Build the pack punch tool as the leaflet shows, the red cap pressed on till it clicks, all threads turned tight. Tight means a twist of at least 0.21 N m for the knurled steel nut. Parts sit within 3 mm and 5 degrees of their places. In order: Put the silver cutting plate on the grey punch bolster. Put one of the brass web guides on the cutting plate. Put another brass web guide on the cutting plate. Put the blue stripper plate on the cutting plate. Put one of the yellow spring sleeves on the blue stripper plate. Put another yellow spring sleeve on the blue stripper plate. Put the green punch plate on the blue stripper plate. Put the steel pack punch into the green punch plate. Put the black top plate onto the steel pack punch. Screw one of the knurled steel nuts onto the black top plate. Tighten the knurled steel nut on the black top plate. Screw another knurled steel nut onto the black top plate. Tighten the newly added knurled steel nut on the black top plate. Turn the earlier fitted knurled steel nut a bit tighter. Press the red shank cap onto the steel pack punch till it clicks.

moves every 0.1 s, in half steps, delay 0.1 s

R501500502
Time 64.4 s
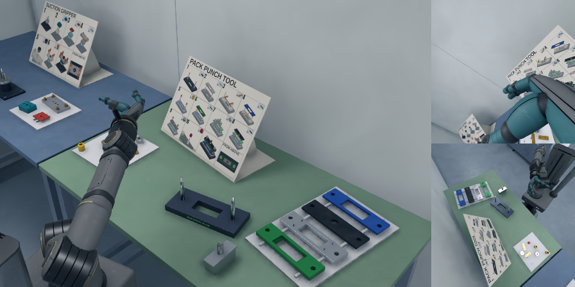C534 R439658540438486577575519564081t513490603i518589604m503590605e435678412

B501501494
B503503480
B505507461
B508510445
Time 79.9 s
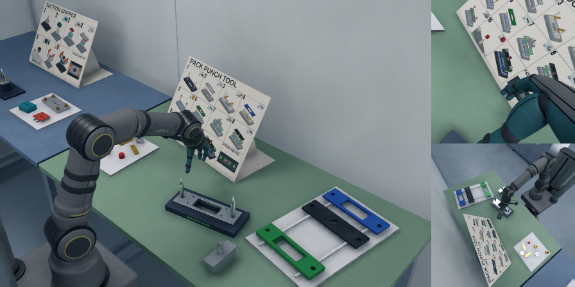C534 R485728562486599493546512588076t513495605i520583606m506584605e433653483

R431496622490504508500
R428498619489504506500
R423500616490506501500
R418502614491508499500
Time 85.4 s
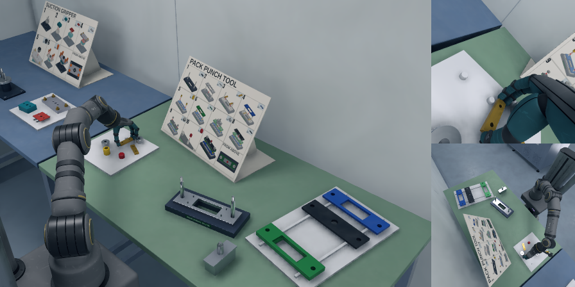C534 R421749623500600501571499571051t512506604i520570605m506570605e407684526

R506472494498500501500
R517448482494500502500
R536430463489498506500
R558422439485496507500
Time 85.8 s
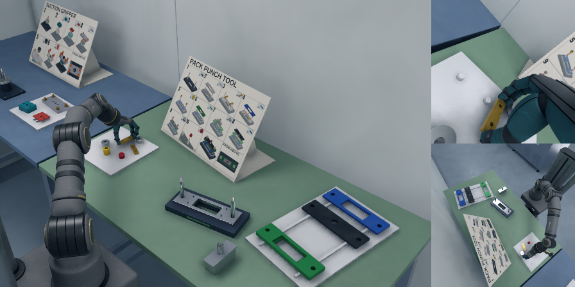C534 R421746622500600500571500571051t513507604i520570605m505570605e407682525

R575426420482494510500
R583432407481492513500t500521497i499489499
R587438401482492515500t501518498i499485499m501497500
R593446398484490516500
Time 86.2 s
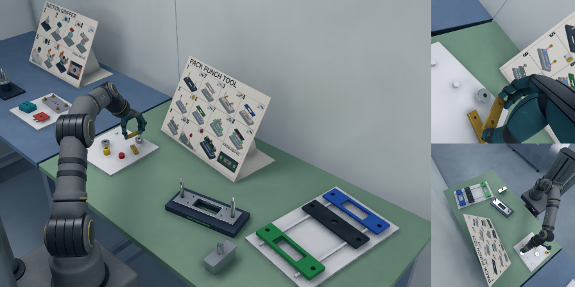C534 R432734611495600491568510572046t512510604i520573605m504564604e414670517

R594452397486490515500
R596460395490490516500
R595466393494490515500t503517498i497483499
R596472390498488513500
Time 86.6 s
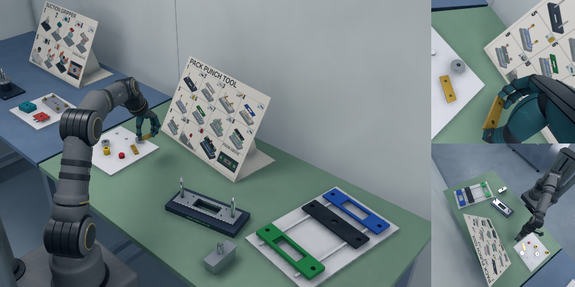C534 R446726594488598483563521575045t511511604i522573605m505564604e422660505

R596476390501488510500
R596478390505490509500
R596482390508490506500
R596484388510490505500
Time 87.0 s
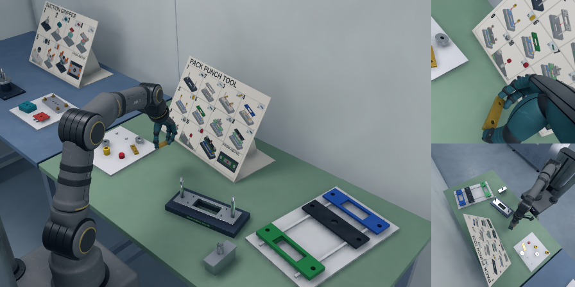C534 R462721576482597483556524579045t512510604i521573606m505564604e426654492

R596488388511490501500
R596492388512492498500
R596498388513494494500
R594506389512496492500
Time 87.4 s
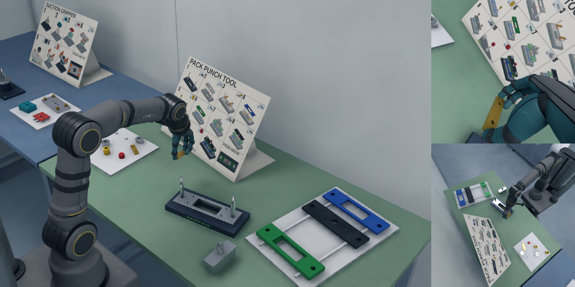C534 R477719558482598488551520583045t512510604i521573606m505564604e426651482

R594512389513496487500
R593520391512496485500
R591528392511498484500t504518497m501500500
R587542395509500482500
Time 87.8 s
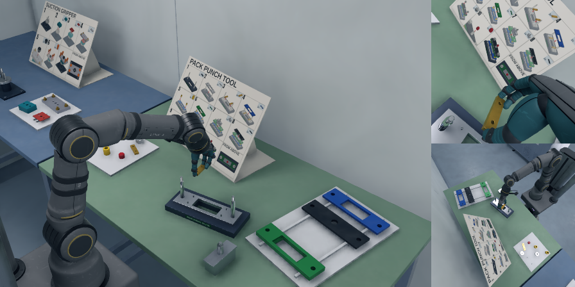C534 R493721540488599495550510586045t512510604i521572606m505564604e426650476

R580560404506502481500
R563576424505502484500
R539588453503502489500
R518578477
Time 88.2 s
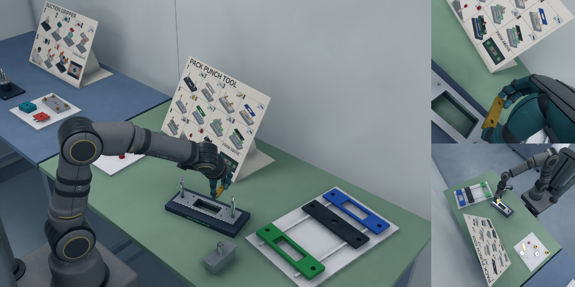C534 R507730524498600501551501586046t513510604i521573606m505564604e430651475

R504550492
hold
hold
R501500502
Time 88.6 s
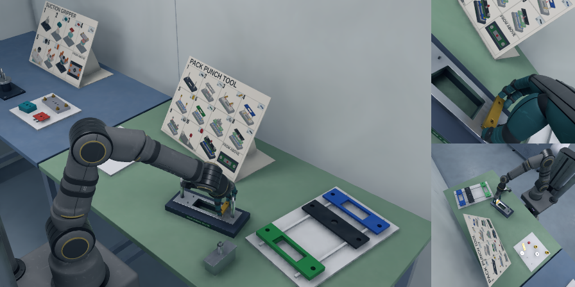C534 R509740521500600501552499586046t513510604i521573606m505564604e434652477

hold
hold
R503500501508504504500
R504502501513510508500
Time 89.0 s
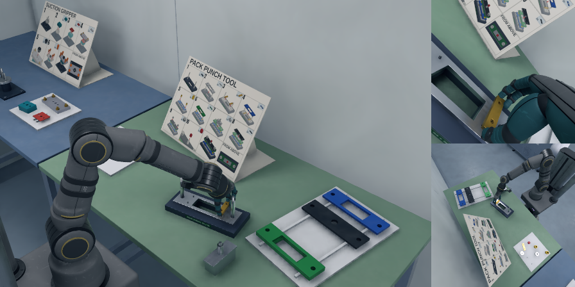C534 R509740521500600501552499586046t513510604i521573606m505564604e435652477

R504504499513510508500t501517498i497483498
R504506499
R502506499
R500506500
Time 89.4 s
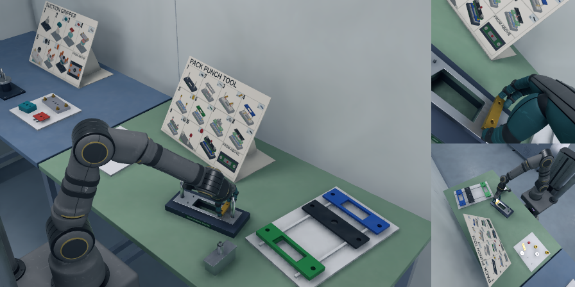C534 R509740522496600507555496583046t512510604i520572606m505564604e436653476

R500508500
R500510500
R502512499
R502512499
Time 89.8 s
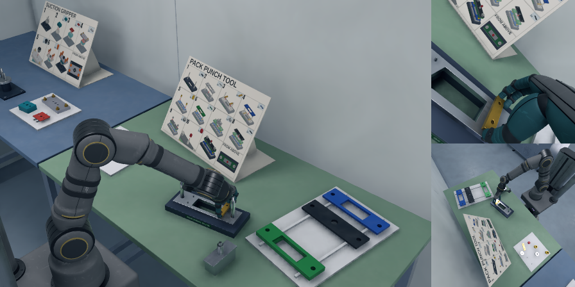C534 R509742522496600507555496583046t512510604i520572605m505564604e436653477

hold
hold
R502498499
Rm501501501
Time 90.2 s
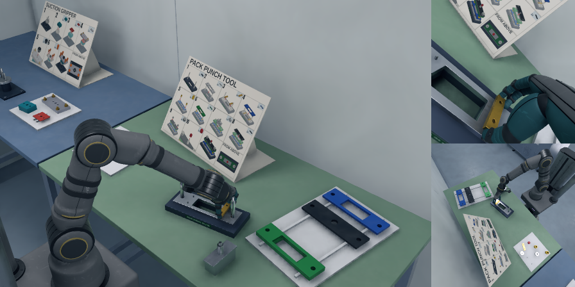C534 R509743522497600508556496583046t512510604i520572605m505564604e437653477

hold
hold
hold
hold
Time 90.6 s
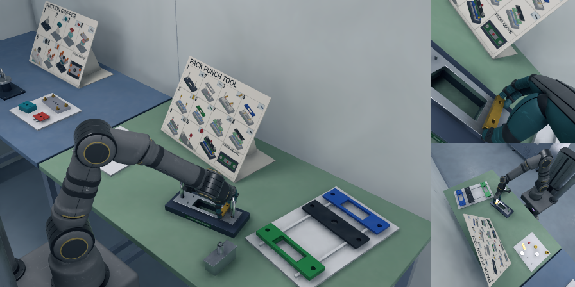C534 R509742522496600507556496583046t512510605i520573605m506564605e437653477

hold
R500502500
hold
R500504500
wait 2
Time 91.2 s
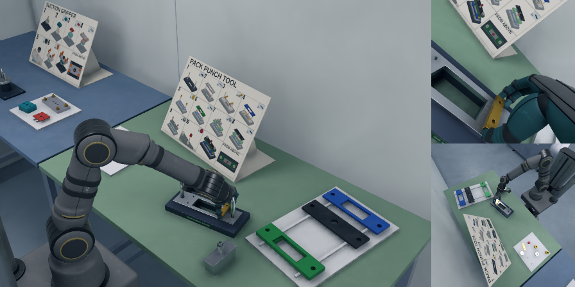C534 R509742522497600507556496583046t512510605i520573605m506564605e437653477

R502502499
R502498499
R500498500
hold
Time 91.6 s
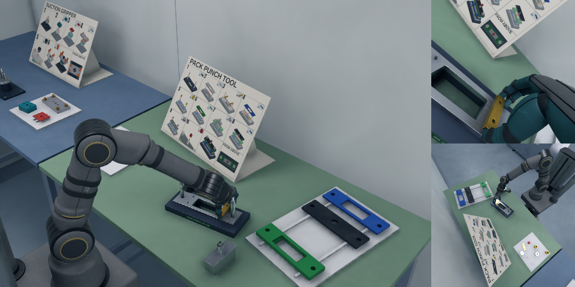C534 R509742521496600507556496583046t512510605i520573605m506564605e437653477

R498498501
hold
R501500502t503518497
R501502502
R501504502
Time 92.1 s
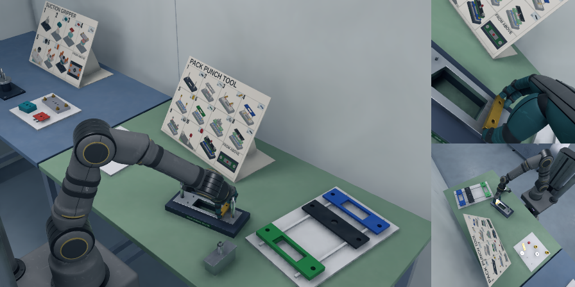C534 R509742522496600507556496583046t512510604i520573605m506564605e436653477

R500506500
hold
hold
R503502501
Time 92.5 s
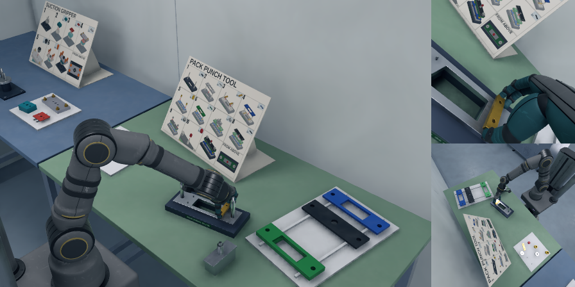C534 R509742522497600507556496583046t513510604i520573605m506565605e437653477

R503500503
R502500499
hold
R499502498
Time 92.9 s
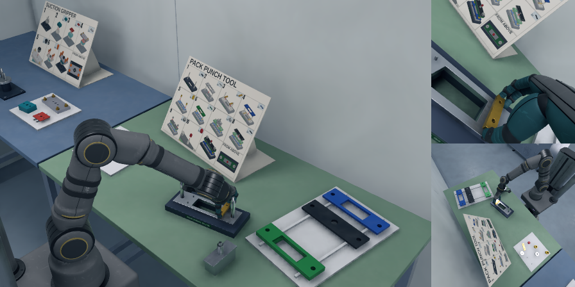C534 R509742522496600507555496583046t513510604i520573605m506565605e437653477

R500504500
R500506500
R503504501
R504500499
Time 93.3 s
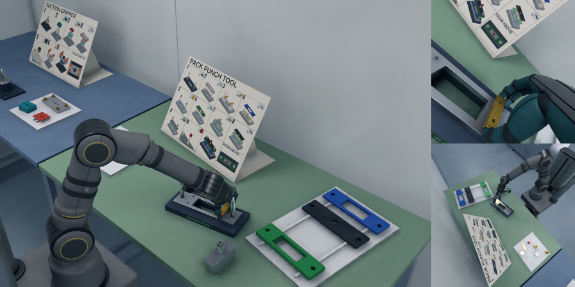C534 R509742522497600507556496583046t513511604i520573605m506565605e437653477

hold
R502502499
hold
R500504500
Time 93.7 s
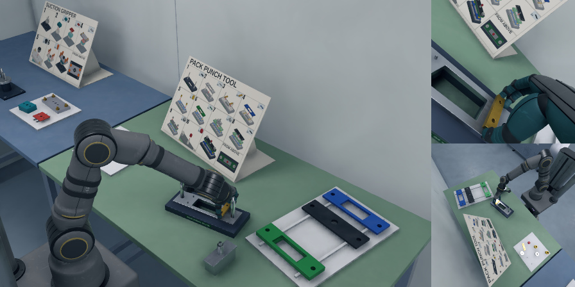C534 R509742521496600507556496583046t513511604i520573605m506565605e437653477

R502506499
R502504499
R502500499
R502500499
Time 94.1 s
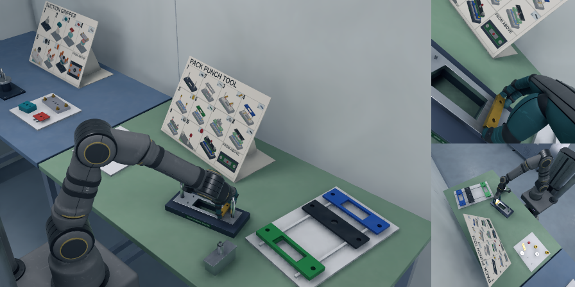C534 R509743521497600508556496583046t513511604i520573605m506565605e437653477

R502502499
hold
R500504500
R502504499
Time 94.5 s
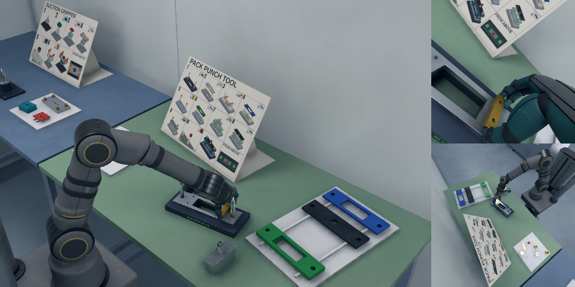C534 R510742521496600507556496583046t513511604i520573605m506565605e437653477

R499502498
R500500500
hold
R500502500
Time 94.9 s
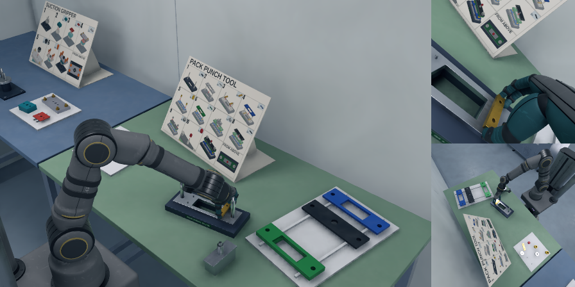C534 R509742521496600507556496583046t513511604i520573605m506565605e437653477

R502504499
hold
R500504500
R498502501
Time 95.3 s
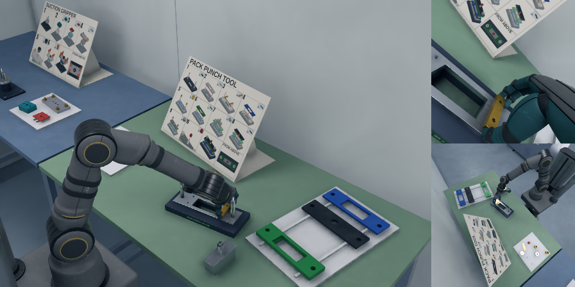C534 R509743521497600507556496583046t513511604i520573605m506565605e437653477

R498500501
hold
R500502500
R500504500
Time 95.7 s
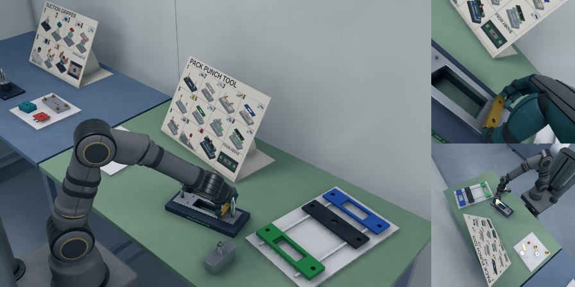C534 R509742521497600507556496583046t513511604i520573605m506565605e437653477

hold
R499504503
R497500505
R497500503t501516498i498483499m500499500
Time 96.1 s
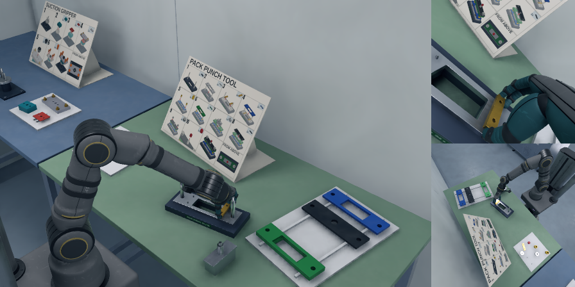C534 R509742521497600507556496583046t513511604i520573605m506565605e437653477

R499498504
R501498504
hold
R504498505
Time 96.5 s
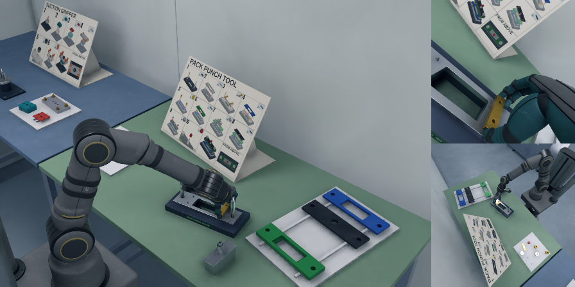C534 R509742522496600507555496583046t512510604i520573605m506564605e436653477

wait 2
R503502501
Rt503517498i498483498
R502504499
R502504499
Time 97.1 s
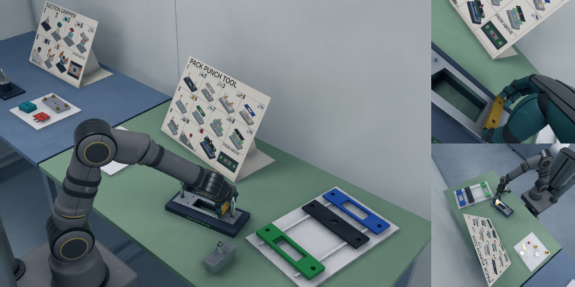C534 R509742522496600507555496583046t512510604i520573605m506564605e437653477

R501504497
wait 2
R503500497
hold
R503498497
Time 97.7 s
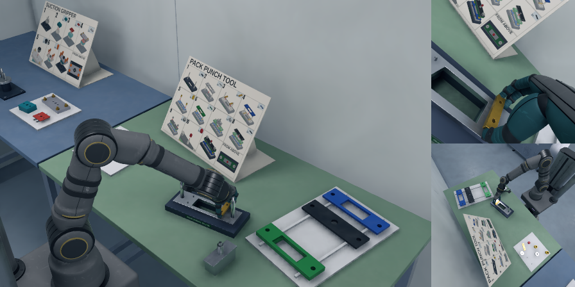C534 R509742522496600507555496583046t513510604i520573605m506564605e437653477

R505498496
R506498498
R504498499
R502496499
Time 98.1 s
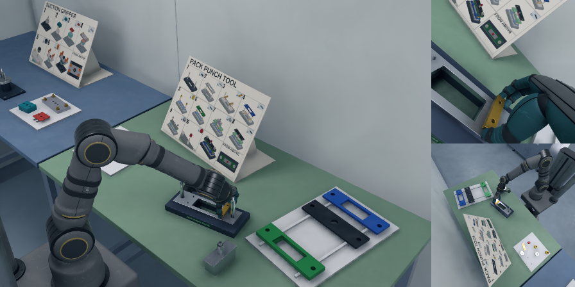C534 R510742522496600507556496583046t513510604i520573605m506564605e437653477

R499498498
R499500498
R499504498
R500504500
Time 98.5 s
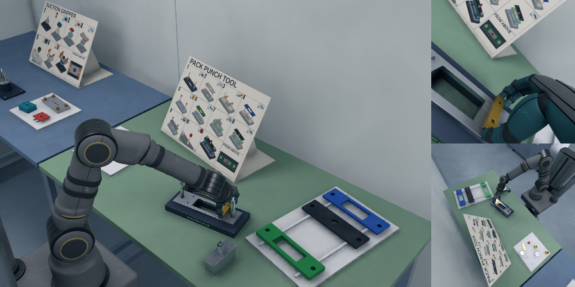C534 R510742521496600507556496583046t513510604i520573605m506564605e437653477

R500506500
hold
hold
R501504502
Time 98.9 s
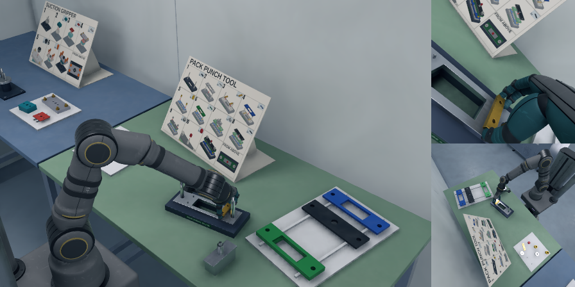C534 R510742521497600507556496583046t513510604i520573605m506564605e437653477

hold
hold
R501504502
hold
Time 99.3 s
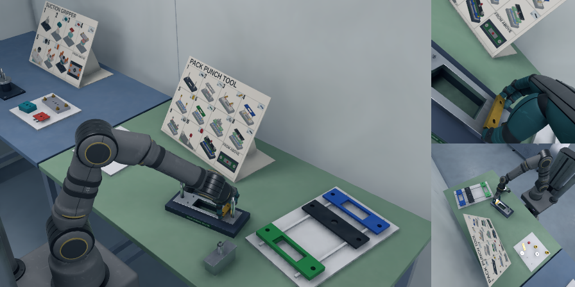C534 R510743521497600507556496583046t513510604i520573605m506564605e437653477

hold
hold
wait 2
R501502502
R500500500
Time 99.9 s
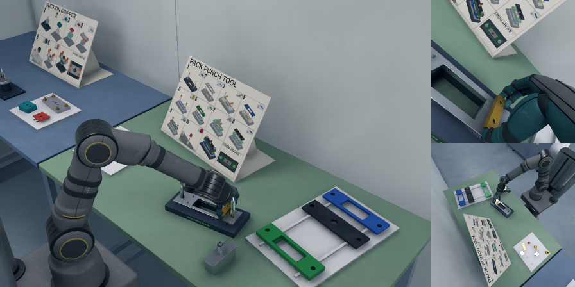C534 R510743521497600507556496583046t513510604i520572605m506564605e437653477

R499500498
R499500498
R497498499
R499498498
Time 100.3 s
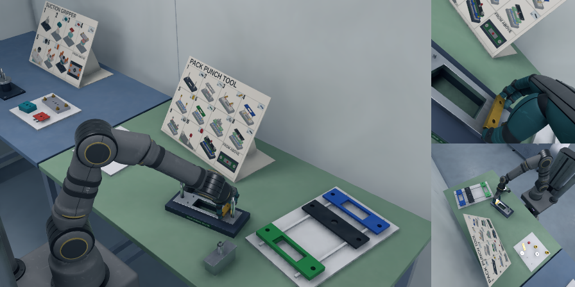C534 R510742521496600507556496583046t513510604i520573605m506564605e437653477

R499498496
R497496497
R497498499
R498502501
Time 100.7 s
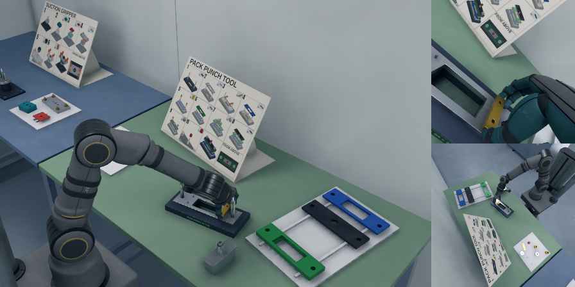C534 R509742521496600507556496583046t513510604i520573605m506564605e437653476

hold
R502506499
R502504499
R502506499
